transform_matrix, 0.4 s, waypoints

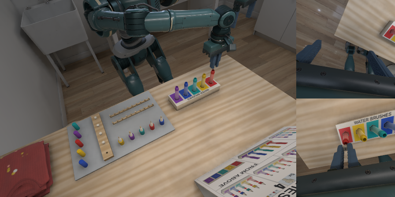R 508 52 145, 1 0 -100, -23 -97 0, 10. L 463 278 244, 0 0 -100, 0 -100 0, 110. Base. Camera 829 -492 640, -57 32 -75, 62 77 -14
right matrix: 0.973 -0.231 0.005 0.508 -0.231 -0.973 -0.005 0.052 0.006 0.003 -1.000 0.145; gripper: 0.010
left matrix: 1.000 0.000 0.000 0.463 0.000 -1.000 0.000 0.278 0.000 0.000 -1.000 0.244; gripper: 0.110
base: 0.000 0.000 0.000

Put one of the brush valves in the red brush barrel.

right matrix: 0.973 -0.232 0.006 0.508 -0.232 -0.973 -0.004 0.051 0.007 0.003 -1.000 0.141; gripper: 0.000
left matrix: 1.000 0.000 0.000 0.462 0.000 -1.000 0.000 0.278 0.000 0.000 -1.000 0.244
